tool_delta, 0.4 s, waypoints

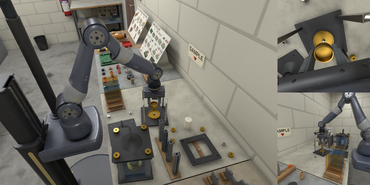R 51 704 751, 0 100 -1, 100 0 2, 45. Base. Camera 1652, -3 63 78, 100 5 0

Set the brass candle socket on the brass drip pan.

R500499508500500500490 B500500500
